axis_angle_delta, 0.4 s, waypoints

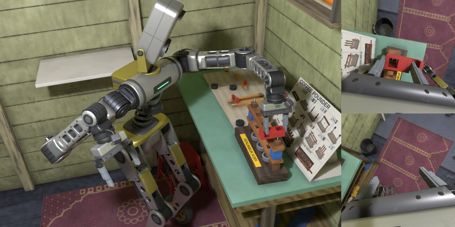R 336 -471 362, 42 0 -91, 0 -100 0, 110. L 586 114 260, 19 -18 -97, -69 -72 0, 64. Base. Camera 1028 -1013 1162, -54 62 -57, 78 62 -7

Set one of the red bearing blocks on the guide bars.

right position: -0.1 0.0 0.0; rotation: -0.13 0.98 -0.13 0.8
left position: 0.0 0.0 -2.8; rotation: 0.41 -0.32 0.85 0.5; gripper: 5.4
base: 0.0 0.0 0.0
